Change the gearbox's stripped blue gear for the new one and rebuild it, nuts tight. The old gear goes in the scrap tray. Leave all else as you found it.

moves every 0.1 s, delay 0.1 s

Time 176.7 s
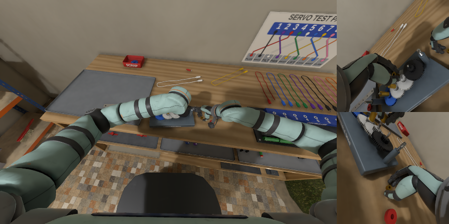C556 R547635334500600500455500589018t513523604i521554606m505554605e618579271 L510616334500600500503500400005t513470605i520454605m505451606e438587299 E501548

Rt500503500i499494499m501495500
Rt500503500i499494499m500495500
Rt500503500i500496500m500495500
Rt500499500i500496500m500495500 L499499499
Rt500501500i500501500m500499500 L499501499
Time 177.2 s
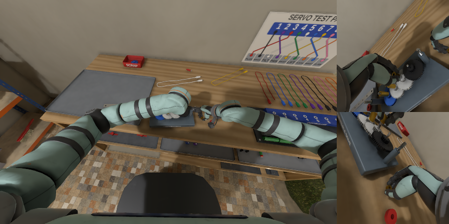C556 R547636334500600500455500589009t513526604i520547605m505548605e618579272 L510616334500600500503500400005t513470605i520454605m505451606e438588299 E501548

Rt500506499i499499499m500499499 L499504499
Rt501511497i499498499m499498498 L499507499
Rt501512497i499496499m499497498 L499509499t499492497i499503499m500506497
Ri499495499m500495498 L499506499
Ri499495498m500495498 L499503499
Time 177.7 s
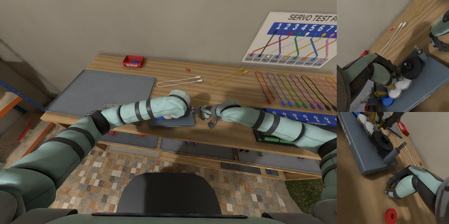C556 R547636334500600500454500589007t513528604i520547605m505547605e618579272 L510620335500600500503500400005t512470604i520453605m505451606e438589298 E501548

hold
Rt500510497
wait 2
Lt500496499i499501500m500503499
L499498499t500501500i500501500m500501500
Li500499500m500499500
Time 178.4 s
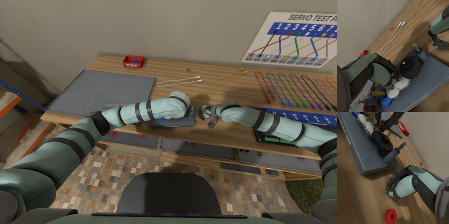C556 R547636334500600500455500589007t513528604i519547605m505547605e618578272 L510620334500600500503500400006t512471604i520453605m505450606e438589298 E501548

R499499499 L499497499t500502500i500499500m500498500
R499496499 L499492499t500502500i500497500m500498500e501494503
R499490499 L498486500t500503500i500497500m500497500
R498477499 L494479500t500508500i500490500m500492500
R496465499500501500500 L486474502t500501500i500497500m500499500
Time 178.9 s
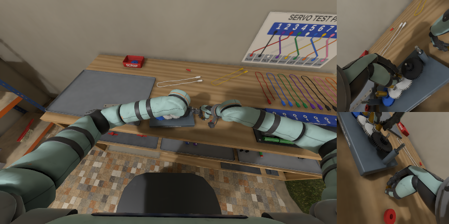C556 R547633334500600500454500589006t513528604i519547605m505547605e619576272 L509617335500600500503500400013t512474605i520450606m505447606e437587299 E501548

R492455499500503500500 L471477506t500505500i500493500m500495500
R489450499500505500500 L458484510500499500500t500508500i500491500m500492500
R480456500500508500500 L451490512m500491499
R470467501500512500500 L448493512
R459482501500518500500 L447496513
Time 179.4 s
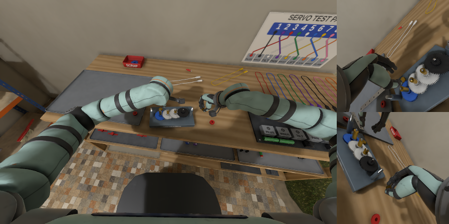C556 R540610334500600500464500593006t513528604i519547605m505547605e615567282 L490608340500600500504500400034t512484605i520437606m505437605e418583297 E501548

R452494501500521499500 L448499513
R458501501500518499500 L449503512
R469505500501514500500 L449507512
R484509499501508500500 L452513511
R496512499 L455520510
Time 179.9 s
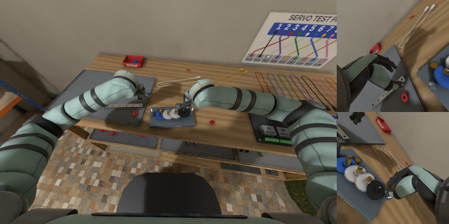C556 R521610334500600500495500600006t513528604i519547605m505547605e595572296 L462610347501600500504500400037t512485605i520436606m505435605e398582285 E501548

R501510499 L456523511
R501507499 L456523511
L457524510
R500500499 L462523509
L474517506
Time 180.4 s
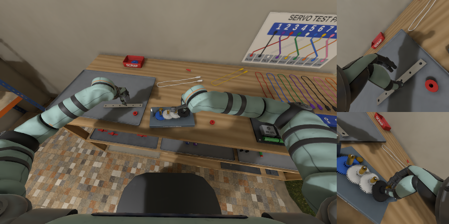C556 R520614335500600500496500600006t513528604i519547605m505547605e595574296 L437624353500600500504500400037t512485605i520436606m505435605e387583273 E501548

L487511502
L495504500
hold
hold
hold
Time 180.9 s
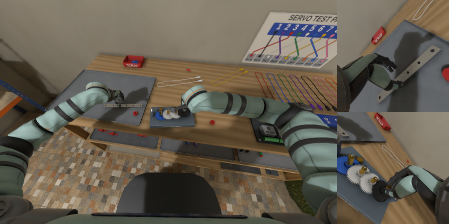C556 R520614335500600500496500600006t513528604i519547605m505547605e595574296 L431628355500600500504500400037t512485605i520436606m505435605e386583272 E501548

L501499499
hold
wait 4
R502499498 L502498499
hold
Rt499510497
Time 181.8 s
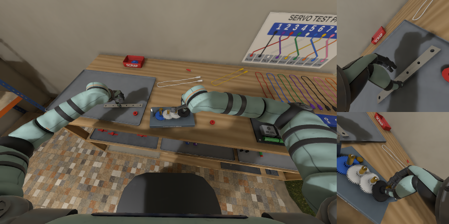C556 R521614335500600500496500600006t513528604i519547605m505547605e595574296 L432628355500600500504500400037t512485605i520436606m505435605e387584272 E501548

R501498499
hold
hold
R500499499 L502501498
R500499500 L503505497500501500500
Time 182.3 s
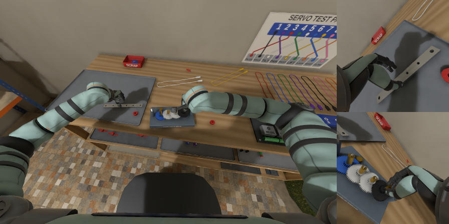C556 R521614335500600500496500600006t512528604i519547605m505547605e595574296 L432629355500600500504500400037t512485605i520436606m505435605e387584272 E501548

R500500500t501508498i500497499m500496499 L503509498
R500501501t501506498m500497499 L502511498t501496500i500504500m500502500
R500502500 L501510498t501494500i500506500m500504500
R500503499 L501506499i500506500m500504500
R500503499 L501502499t500495500i500506500m500504500
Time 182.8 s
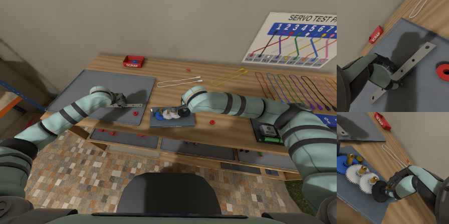C556 R520616335500600500496500600007t512528604i520547605m505548606e595575295 L433634354500600500503500400030t513481605i520440606m505438605e388587271 E501548

R501502499 Lt500496500i500506500m500504500
R501500499 L500500499t500496500i500507500m500504501
Lt500496500i500502499m500504500
Lt500501500m500505500
Li499501499m500506500
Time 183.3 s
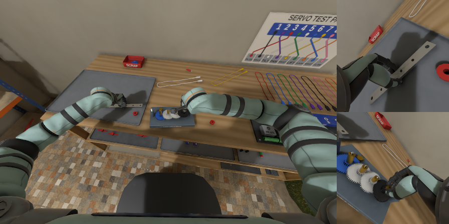C556 R520617335500600500496500600007t512528604i520547605m505548605e594576295 L433634354500600500503500400021t513478605i521444606m505443605e388587271 E501548

Lt500497499i499504499m500501499
R500500499 Lt500491498i499506499m500502499
R500502499 Lt501486497i499507499m500503498
R501504499
R501504499
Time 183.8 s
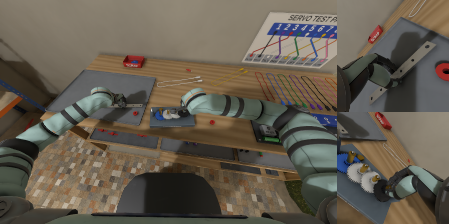C556 R520618335500600500496500600007t512528604i520547605m505548605e595576295 L433635354500600500503500400019t513477605i520445606m505445605e388587271 E501548

R500503500 Lm500504498
hold
Rt502507498m500496498 Lm500504499
R501499499
hold
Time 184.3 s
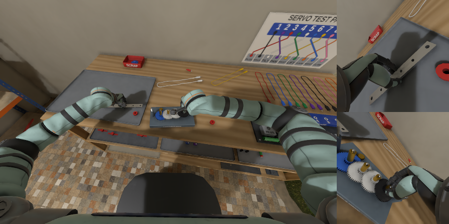C556 R520619336500600500496500600007t513527604i520547605m506547605e594577295 L433635354500600500503500400019t513477605i520446606m505445605e388587271 E501548

hold
Rt500505499i499498499m499498499 L500496499t501485496i499508498m500505498
R500498499t500502500i500499500m500499500 L501491499t502478493i498511497m499508497
Rt500499500i500501500m500501500 L507482497t502477492i498512496m499509496
R501497499t500499500i500501500m501502500 L516473494i498513496m499510496
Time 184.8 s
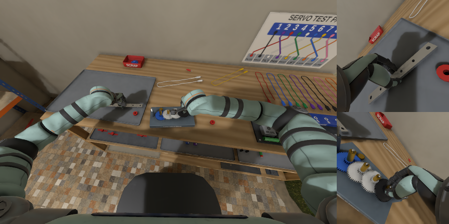C556 R520619335501600500496500600008t513526604i520547605m506548605e595577294 L434631353500600500503500400018t512476605i520445606m505445605e388586272 E501548

R501494498t500498500i500502500m500502500 L527468492
R501488498t500498500i500503500m500503500e501491504 L537466489
R502480499t500494500i500508500m500507500 L542467488
R505476498500498500500t500498500i500504500m500504500 L544469488
R516478496500495500500t500494500i500508500m500508500 L546472487
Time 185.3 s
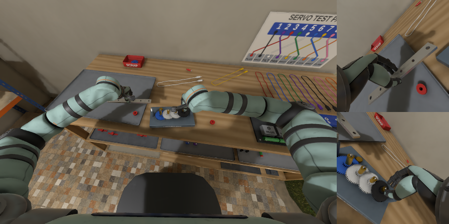C556 R521611335500600501494499600019t513522604i520554605m506554605e596571296 L453614348500600500503500400018t512476605i520446606m505445605e394583281 E501548

R527483493499492501500t500492500i500510500m500510500 L548476486500499501500
R538490491499488501500t500493500 L550483485
R546498490500486500500t500496500 L552490485500500500500
R545506490500486500500 L552494485
R541514491500487500500 L551497485
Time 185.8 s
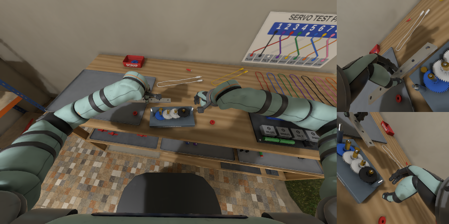C556 R541609331500600500472500596036t513515604i520563605m506564605e617565280 L481607341500600500504500400018t512476605i520446606m505445605e413583295 E501548

R536524492500489500500 L550498485
R531532493500491500500 L549498485
R526534493499492500500 L539501488
R522531494499493500500 L527504491
R513522496500495500500 L514504494
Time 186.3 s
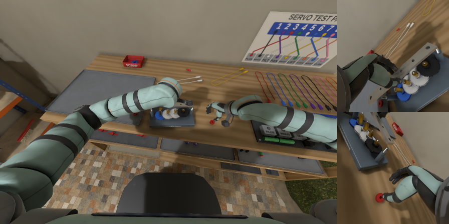C556 R558626328499600499456500590036t513515604i520564605m506564605e627566264 L504608335499600500504500400018t512476605i520446606m505445605e433584300 E501548

R505512497 L504503497
R501504498 L499502499
L498500499
hold
hold
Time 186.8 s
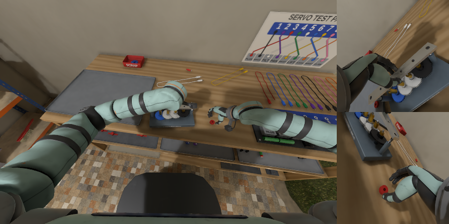C556 R560629327499600499454500589036t513515604i520564605m506564605e628567262 L506610334500600500504500400018t512476605i520446606m505445605e435585300 E501548

hold
hold
Lt503478492i498514495
R499499499
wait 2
R499498499
hold
R498498499 L498498498
R498498500 L497498498
R498498500 L498498499
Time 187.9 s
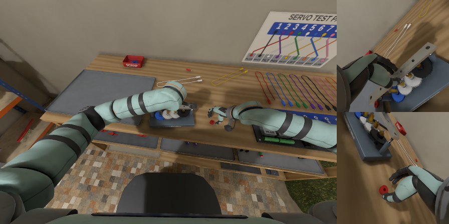C556 R560629327499600499454500589036t513515604i520564605m506564605e627567262 L505610334500600500504500400018t512476605i520446606m505445605e434585300 E501548

hold
hold
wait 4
L499499499500499500500
L500500499500498500500
L500500499500498499500
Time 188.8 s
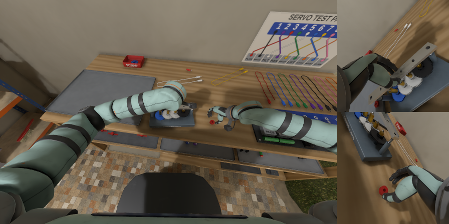C556 R560629327499600499454500589036t513515604i520564605m506564605e627567262 L505610334500600500505500400018t512476605i520446606m505445605e435585300 E501548

L500501499
L499502499
L499502499
L499501499
hold
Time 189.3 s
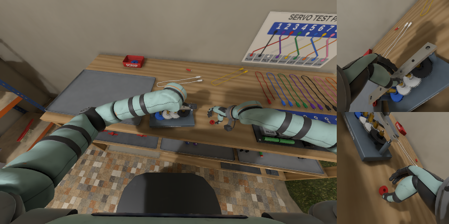C556 R560629327499600499454500589036t513515604i520564605m506564605e627567262 L505612334500600500506500400018t512476605i520446606m505445605e435586299 E501548

hold
L499498499
hold
Lt504478492m500509497
L499499499
L499501499
L499503498
L499505498
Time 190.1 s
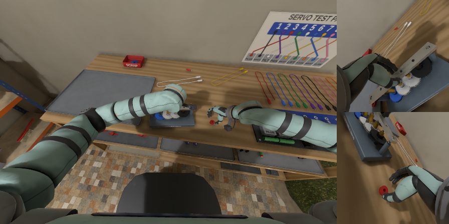C556 R560629327499600499454500589036t513515604i520564605m506564605e627567262 L505613334500600500506500400018t513476605i520446606m505445605e434587299 E501548

L499506499
L499505499
L499503499
L499501499
hold
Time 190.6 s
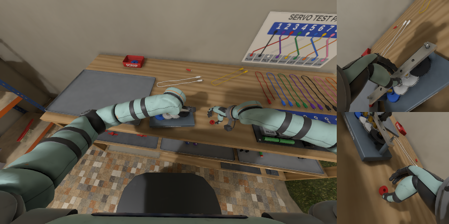C556 R560629327499600499454500589036t513515604i520564605m506564605e627567262 L505616334500600500506500400018t513476605i520446606m505445605e434588298 E501548

L499499499500499500500
hold
hold
R499498499 L499498499t502483495i499511497m500507498
Lt501494499i500504499m500502499
Lt500501500i500499500m500499500
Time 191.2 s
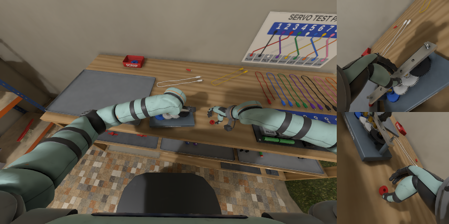C556 R560629327499600499454500589036t513515604i520564605m506564605e627567262 L505616335500600500507500400019t513477605i520446606m505445606e434588298 E501548

L499497498t500501500i499499500m500499500
L499491498t500501500i499498500m500498500
L498485499t500502500i500498500m500498500
L493480500500502500500t500505500i500494500m500495500
L485477501500504500500t500501500i500498500m500498500
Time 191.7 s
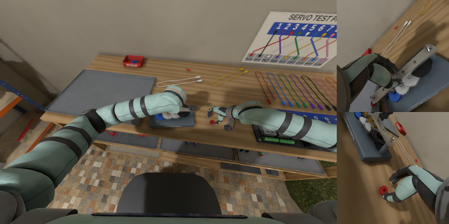C556 R560629327499600499454500589036t513515604i520564605m506564605e627567262 L505612334500600500507500400024t513479605i520443606m505442606e434586299 E501548

L469484502500507500500t500505500i500494500m500494500
L455493504500511500500m500496500
L448497505500513500500i500496499
L446499505500513500500
L447501505500513500500
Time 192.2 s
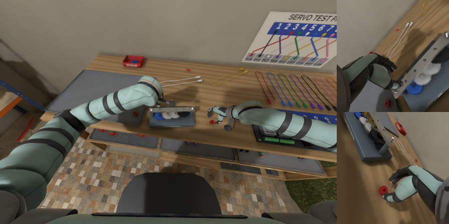C556 R560629327499600499454500589036t513515604i520564605m506564605e628567262 L484607337500600500488500401035t513484605i520437605m505436606e409584292 E501548

L449504505500512500500
L454515505500511500500
L461527504500510501500
L466535503500508501500
L472537502500507500500
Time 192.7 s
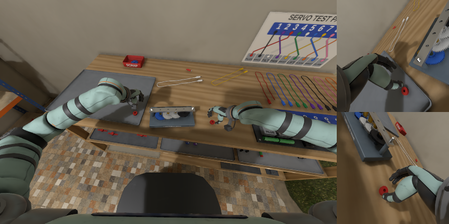C556 R560629327499600499454500589036t513515604i520564605m506564605e628567263 L459616340500600500467500406036t513485605i520436605m505436606e389585275 E501548

L481529501500505500500
L490518500
L496508500
hold
hold
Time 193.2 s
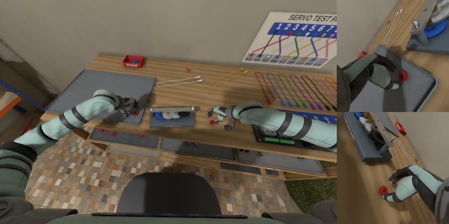C556 R560629327500600499454500589036t513515604i520564605m506564605e628567263 L452628341500600500462500408036t513485605i520436605m505436606e387588270 E501548

hold
L500499499
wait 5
L501498499
hold
hold
L500499499
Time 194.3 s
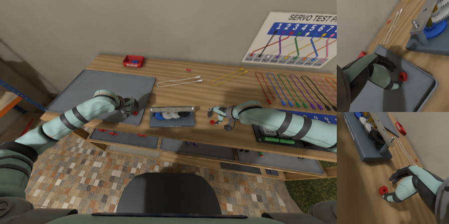C556 R560629327500600499454500589036t513515604i520564605m506564605e628567263 L452628341500600500462500408036t513485605i520436605m505436606e387588270 E501548

hold
R500499499
R501501498 L501501498
R501505496 L502504497
R501508496 L502508497
R501510497t500503500i500498500m499497500 L502511497t500495499i500502500m500504499
R501509498t500505500i500496500m499495500 L501509498t500493499i500504500m500506499
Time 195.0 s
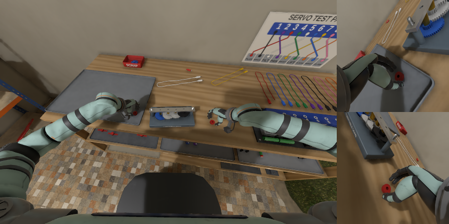C556 R560633326499600499454500589035t513515604i520563605m506563605e628569261 L453632340500600500462500408035t513484605i520436605m505436606e388590269 E501548

R500506498t500505500i500496500 L500505499t500493500m500506500
Rt500505500i500496500m500495500 Lt500496500i500504500m500505500
Rt500504500i500496500m500495500 Lt500497500i500504500m500505500
Rt500504500i500496500m500495500 Lt500496500i500504500m500505500
R500499499t500504500i500496500m500495500 Lt500501500i500504500m500500499
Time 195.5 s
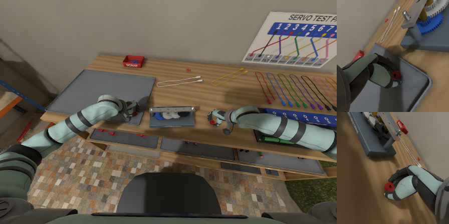C556 R561635326500600500454500589022t513522604i520557605m505556605e627571261 L453634340500600500462500408022t513478605i520442605m506443606e389591268 E501548

Rt500499500i500496500m501500500 Li500504501m500499500
Rt500501500i499500500m500499500 Li500504500
Rt500508498i499498499m500496498 Li500505500
Rt501516496i499495499m499493497 Lt500498500i500502500m500501500
Rt501514496 Lt501492498i500503499m500503499
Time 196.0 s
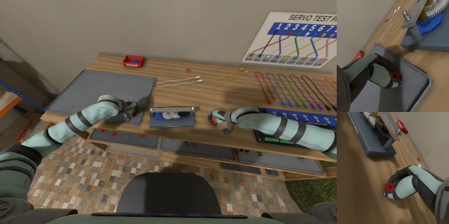C556 R561635326500600499454500589019t513523604i520556605m505555605e627571261 L453634340500600500462500408022t512480605i520447606m506443606e389591268 E501548

Ri499494499m500493498 Lt501489497i499504498m500505498
Rt501513496 Lt501490498
Ri499493498 Lt501490498i499506499m500505499
Rm500492497 Lt501489497i499507498m499505498
R500499499 Lt501487496i499508498m499506498
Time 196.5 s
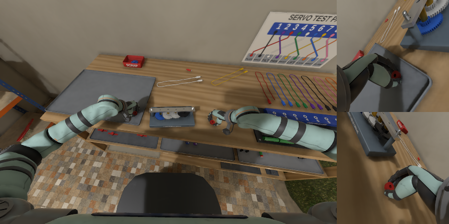C556 R561635326500600500454500589018t513524604i520556605m505555605e627571261 L453634340500600500462500408019t513477604i520447606m506444605e389591268 E501548

hold
hold
R500495499 L500496500t501487497
R500490500500498500500 L501492499
R495479501500492500500 L503483498500498500500
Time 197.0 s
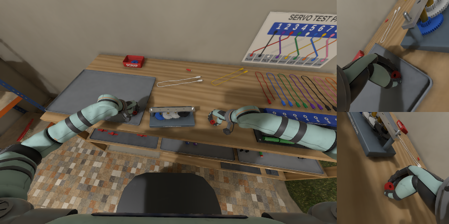C556 R561633326500600499453500588018t513524604i520555605m505555605e628569261 L453632340500600500462500408018t512477604i520447605m505444605e389590269 E501548

R488468502500485500500 L507475497500494500500
R480462505500472499500t500514496 L514467496500489500500
R472459509500461500500t500516496i499493498m500491497 L521461494500484500500t502486496
R468459511500455500500t500517494i499492497m500491496 L526460493500479500500t502484495i498509497m500507497
R466463510500453500500t501518494 L529463492499476500500t502482494i498510497m500508497
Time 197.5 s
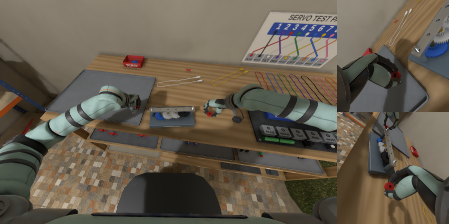C556 R549614330501600500412501548018t513524604i520555605m506554605e624558273 L462615337500600500486500401018t512477604i520447605m505444605e395588279 E501548

R465474510500452501500 L533473491499473500500
R465485510500452501500 L536483490500472500500
R471494508500459501500 L531492492500477501500
R478501505500470501500 L522500494500484501500e527486522
R487504502500484500500 L511503495500491500500e512486513
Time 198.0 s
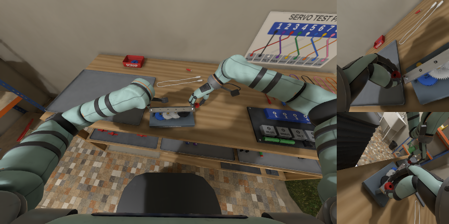C556 R532608334499600500404499471018t513524604i520555605m506555605e605562292 L478608333500600500530500405018t512476604i520447606m505445605e415583295 E501548

R495504500 L503503496e503493505
R499502498501499500500 L500501497500499500500t502485496m500507498e500498501
Lt502488497i499508498m500505499
hold
hold
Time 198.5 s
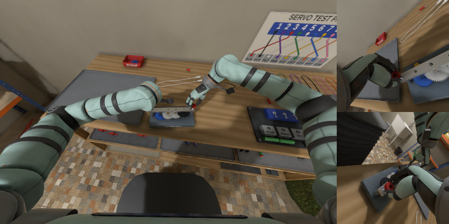C556 R531609335499600500406500466018t513524604i520555605m506555605e603563293 L479609333500600500533500406018t512477604i520447606m505444605e415581297 E501548

hold
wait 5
R499499500 L500499499
hold
R498499499 L500499500
R498500499 L501500500
